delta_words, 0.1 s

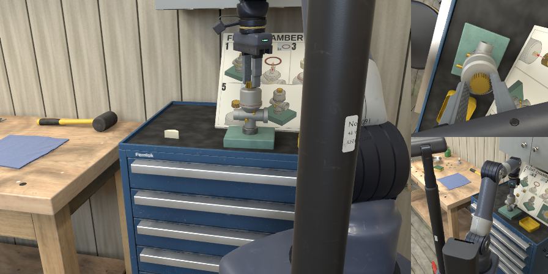R 113 199 968, 0 100 1, -43 -1 90, 33. Base. Camera 366, -1 34 94, 100 2 0

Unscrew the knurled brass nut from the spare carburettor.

R up 1 cw 27
